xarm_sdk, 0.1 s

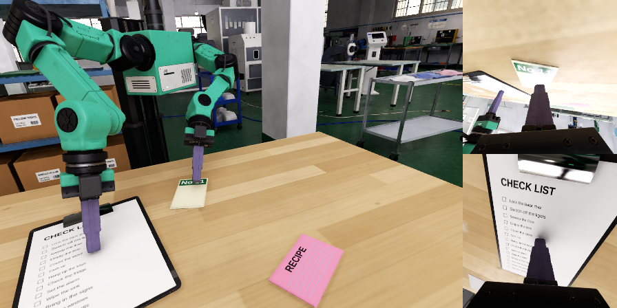R 315 -611 19, 8 -28 -96, 50 84 -21, 0. L 381 -346 32, 26 -70 -67, 83 52 -22, 0. Camera 709 -825 336, -39 83 -39, 92 40 -6
right.set_servo_cartesian([315.2, -610.5, 18.9, -167.8, 12.2, 151.8])
right.set_gripper_position(0)
left.set_servo_cartesian([380.9, -345.5, 32.1, -161.6, 45.2, 135.4])
left.set_gripper_position(0)

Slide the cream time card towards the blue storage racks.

right.set_servo_cartesian([315.2, -610.8, 11.8, -167.9, 11.9, 151.8])
left.set_servo_cartesian([381.8, -347.8, 30.4, -161.7, 45.1, 135.3])
